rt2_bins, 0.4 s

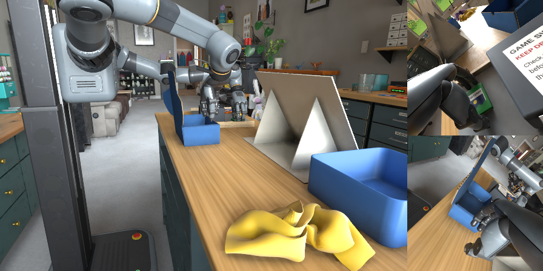R 421 -255 938, 1 1 -100, 4 100 1, 37, tips 16 20 124, 26 73 124, 6 73 124, -15 73 121. L 682 143 828, -1 -2 -100, 4 100 -2, 72, tips 17 -3 123, 28 -91 125, 6 -91 125, -13 -40 67. Base. Camera 194 -1040 1096, 25 93 -27, 97 -26 -1

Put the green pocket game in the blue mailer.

0 128 128 128 128 128 128 157 128 128 128 128 128 128 128 128 128 128 128 128 128 128 128 128 128 128 92 128 123 128 128 131 128 128 132 128 128 128 128 128 128 128
